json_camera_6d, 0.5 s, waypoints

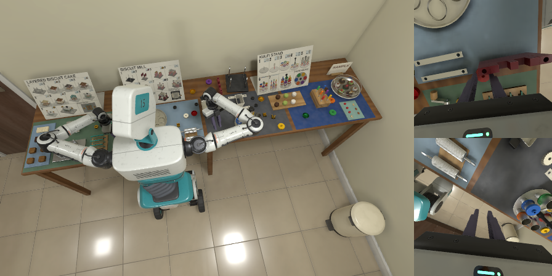R 66 -75 1394, 19 65 73, 82 -51 24, 26. L -638 -28 1534, 2 45 89, 11 88 -45, 34. Base. Camera 2175, -2 -45 -89
{"right": {"position": [0.066, -0.075, 1.394], "rotation": [-0.533, -0.557, 0.636, 0.824, -0.514, 0.241], "gripper": 0.026}, "left": {"position": [-0.638, -0.028, 1.534], "rotation": [0.993, -0.110, 0.038, 0.115, 0.885, -0.452], "gripper": 0.034}, "base": [0.000, 0.000, 0.000]}

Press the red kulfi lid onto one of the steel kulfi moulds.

{"right": {"position": [0.066, -0.075, 1.394], "rotation": [-0.533, -0.557, 0.636, 0.824, -0.514, 0.240], "gripper": 0.026}, "left": {"position": [-0.639, -0.026, 1.538], "rotation": [0.993, -0.110, 0.037, 0.115, 0.886, -0.450], "gripper": 0.000}, "base": [0.000, 0.000, 0.000]}
